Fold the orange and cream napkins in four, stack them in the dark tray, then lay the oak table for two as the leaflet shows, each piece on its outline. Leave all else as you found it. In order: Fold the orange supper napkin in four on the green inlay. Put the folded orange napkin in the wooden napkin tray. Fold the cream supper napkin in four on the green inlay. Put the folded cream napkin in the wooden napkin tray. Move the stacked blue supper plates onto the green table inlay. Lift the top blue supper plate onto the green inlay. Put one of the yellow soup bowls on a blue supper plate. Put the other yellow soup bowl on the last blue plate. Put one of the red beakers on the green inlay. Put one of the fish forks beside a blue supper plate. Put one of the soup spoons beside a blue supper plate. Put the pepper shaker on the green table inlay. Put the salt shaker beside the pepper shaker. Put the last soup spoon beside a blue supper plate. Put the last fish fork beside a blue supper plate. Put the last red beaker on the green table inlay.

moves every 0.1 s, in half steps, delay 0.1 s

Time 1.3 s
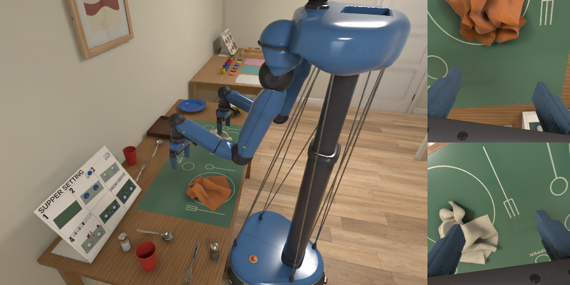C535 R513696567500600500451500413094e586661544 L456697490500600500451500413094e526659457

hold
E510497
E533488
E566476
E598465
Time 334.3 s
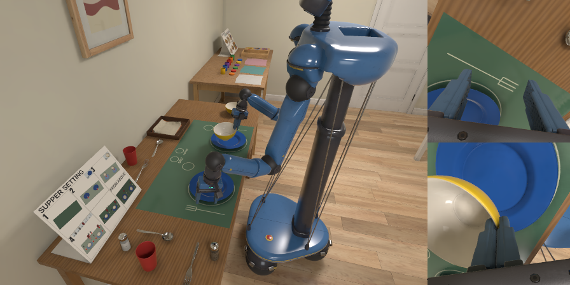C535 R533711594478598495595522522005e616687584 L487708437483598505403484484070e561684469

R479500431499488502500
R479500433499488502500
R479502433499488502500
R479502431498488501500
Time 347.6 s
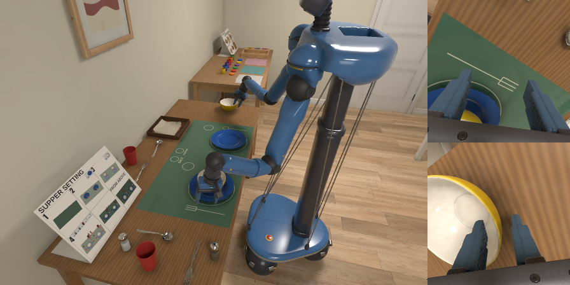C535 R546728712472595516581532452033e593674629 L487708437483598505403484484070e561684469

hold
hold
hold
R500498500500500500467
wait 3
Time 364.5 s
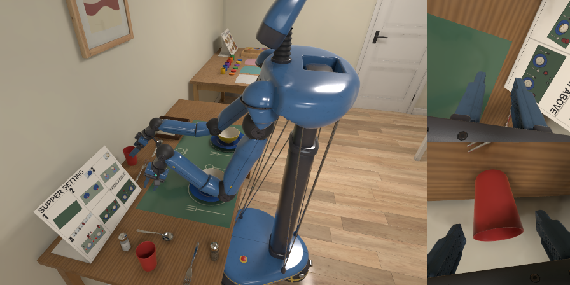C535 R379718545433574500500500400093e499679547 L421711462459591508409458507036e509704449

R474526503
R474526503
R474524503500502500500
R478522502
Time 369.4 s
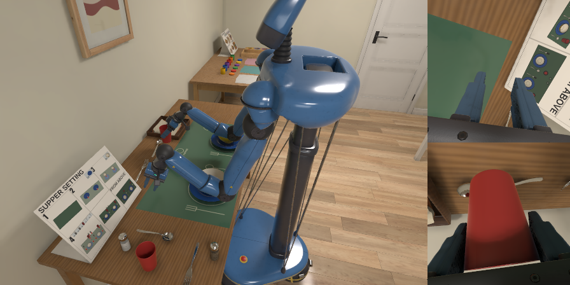C535 R418713584433574501499500400076e529700561 L421711462459591508409458507036e509704449

R555498557
R555500556
R555500556
R555500556
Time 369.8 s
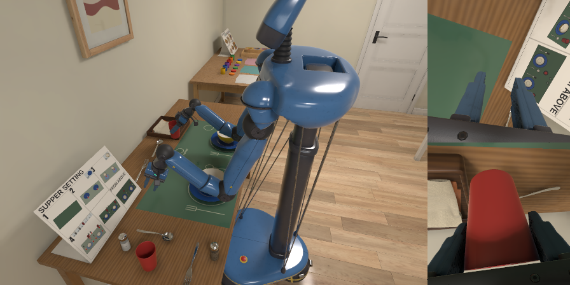C535 R432713599433574501499500400076e536702564 L421711462459591508409458507036e509704449

R555498556
R556500553
R557502555
R559502554
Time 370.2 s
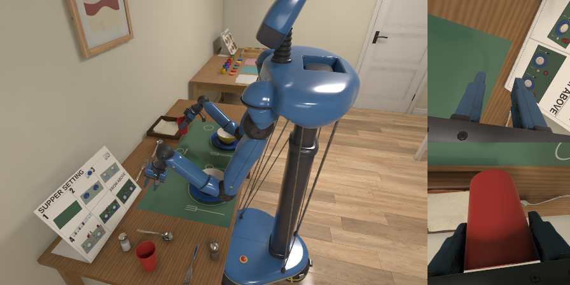C535 R444713611433574501499500400076e541703567 L421711462459591508409458507036e509704449

R559504554
R559506554
R559506554
R559508554
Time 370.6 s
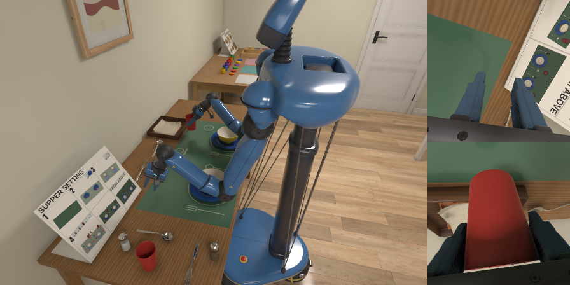C535 R457714623433574501499500400076e546704570 L421711462459591508409458507036e509704449

R557510555
R556512553
R554512552
R551516548
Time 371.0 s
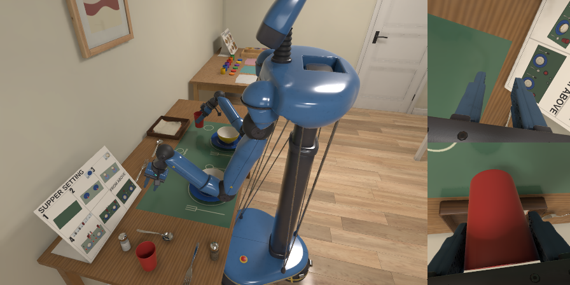C535 R470716636433574501499500400076e550703573 L421711462459591508409458507036e509704449

R546522546
R540526541
R529526529
R517520516
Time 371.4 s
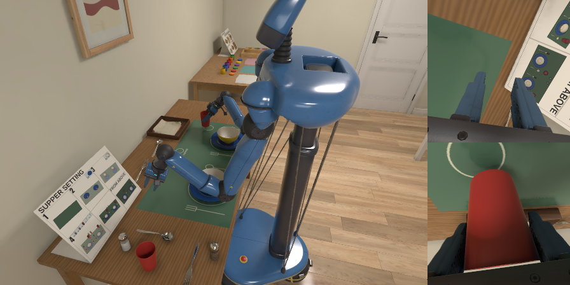C535 R481721646433574501499500400076e552703577 L421711462459591508409458507036e509704449

R508510506
R502502501
hold
hold
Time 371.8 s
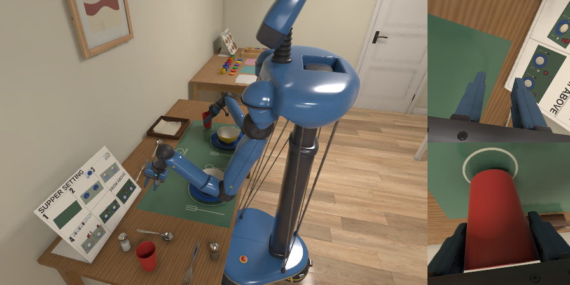C535 R483724648433575501499500400076e553703577 L421711462459591508409458507036e509704449

R502500499
R502502499
R504504499
R506506500
R506506500
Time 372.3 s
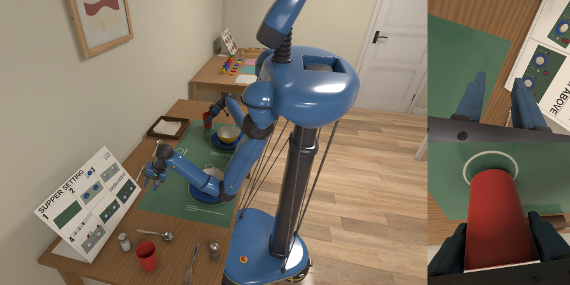C535 R484725648433575501499500400076e553703577 L421711462459591508409458507036e509704449

R506506498
R504508499
R502508499
R502506499
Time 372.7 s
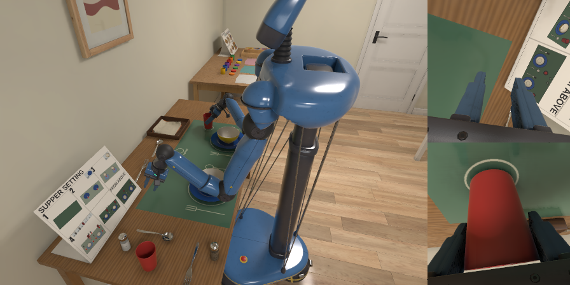C535 R485726648433574501499500400076e554703576 L421711462459591508409458507036e509704449

R502504499
hold
hold
R500500500500500500518
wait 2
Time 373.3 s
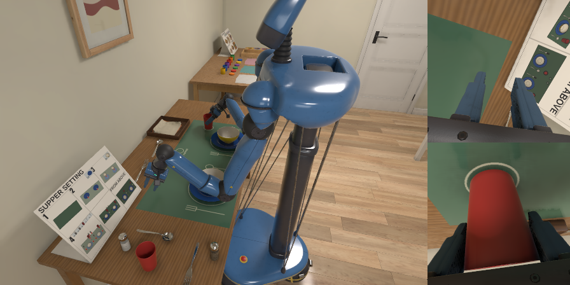C535 R485727648433574501499500400076e554703576 L421711462459591508409458507036e509704449

hold
hold
hold
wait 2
R514484498
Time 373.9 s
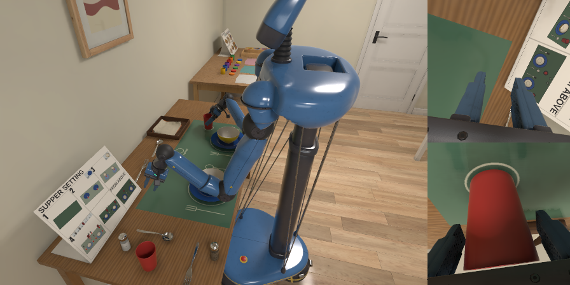C535 R485727648433574501499500400094e554703576 L421711462459591508409458507036e509704449

R527468499
R531464500
R533464499
R533466499
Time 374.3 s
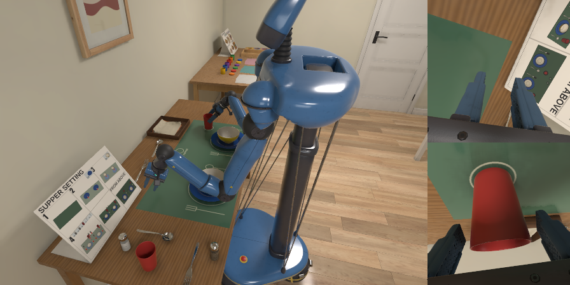C535 R490721648433574501499500400094e555703576 L421711462459591508409458507036e509704449

R531466500
R531464500
R529466500
R516480500
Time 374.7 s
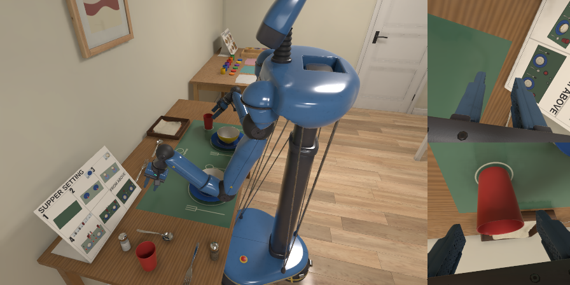C535 R498713648433574501499500400094e557703577 L421711462459591508409458507036e509704449

hold
R500498500
hold
R499500498 L501500502
R491496490496504501500 L503500510
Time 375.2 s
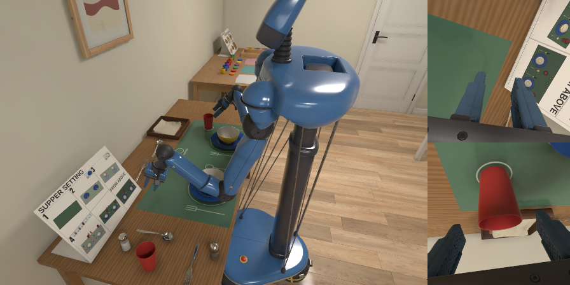C535 R499711648433574501499500400094e557703578 L421711462459591508409458507036e509704449

R478492479494508500493 L506500523
R461486463489514497500 L508502543499502498500
R444482449484522496487 L510502559
R436482441482526495500 L510504566499502498500
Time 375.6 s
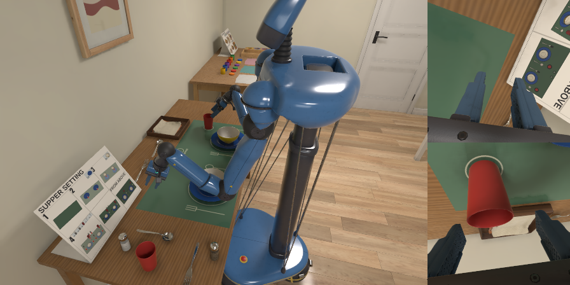C535 R494710643434575501492495400087e556704576 L422711468459591508409459507036e510704450

R434484441482526495494 L508504566499502496500
R435488443482524497500 L506504561499502496500
R435494445481526497495 L505504557499504498500
R436498449482528495500 L502504551499502498500
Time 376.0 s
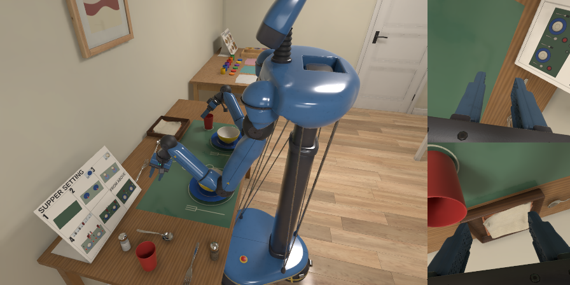C535 R479706630438578504472483405075e551704571 L424712482462592507408461509036e508703455

R437500451483528492495 L499504548499502496500
R437504451485528490500 L499506548498502494500
R437506453485528490496 L498506546498502494500
R438508455485528490500 L496506547
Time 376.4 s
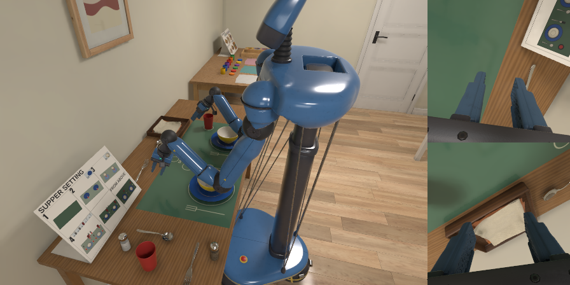C535 R465707619444583507451474417065e545704569 L424713493464593507407464511036e505701460

R438508457485530490495 L494506545499500496500
R438510457483530492500 L493506543498502494500
R438510457483528492495 L491506542501502496500
R439512459485528492500 L488508539501500496500
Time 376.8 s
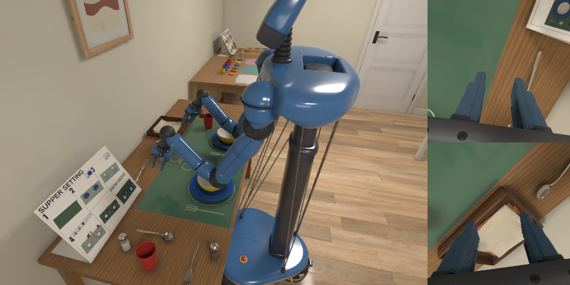C535 R451709609452587508431469434056e535701568 L423715504468595505406467513036e502699465

R441514460485530490496 L485510537499502496500
R441514460485530490500 L482510534499502496500
R439514461485528492495 L479510529498502494500
R440516463485528492500 L475510523
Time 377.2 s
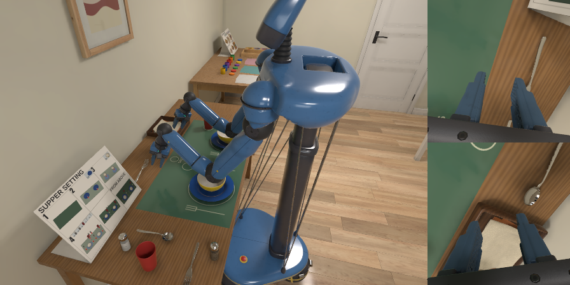C535 R437712600462592508416469456047e524696567 L419717512471596505405471513036e497695470

R440518464485528492497 L472512520499500496500
R441520466487530489500 L467514517500500494500
R440524469489530489497 L461518515500502492497
R440532471491530488500 L448526516497502490500
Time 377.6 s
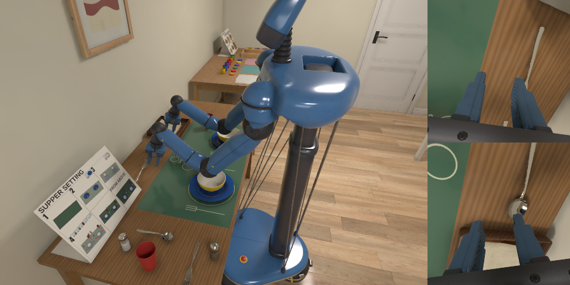C535 R424716592471595505406472479039e512689566 L413720517475597504404475514036e491690474

R441540473491530488497 L438530517497502490500
R446542477491526490500 L438530517498502492500
R451542480493524489500 L441530518498502494500
R464534483493520491500 L452524515500500494500
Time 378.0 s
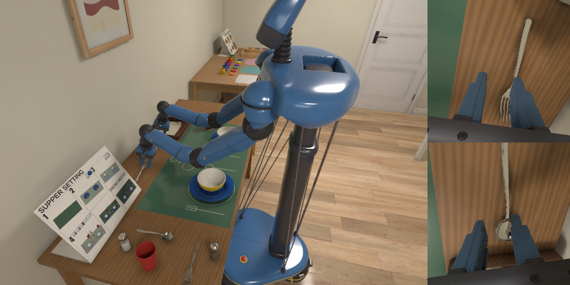C535 R410725586481598504402481503033e499677565 L400727520483599503403483516033e479678479

R476522490497514497500 L467514509501500496500
R486510495498508499500 L483506505
L494500502
R500498500
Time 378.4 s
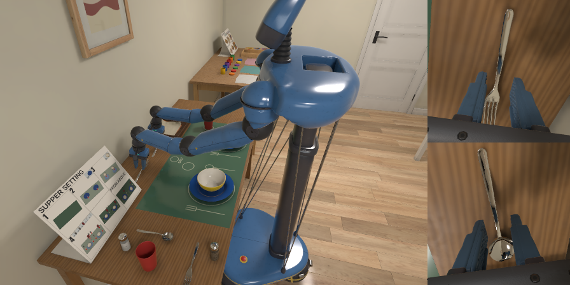C535 R404731583486599502402486515033e490666565 L392731523487599502402487517033e470666482

hold
L500500500
hold
L500500500
R502502499 L500502500
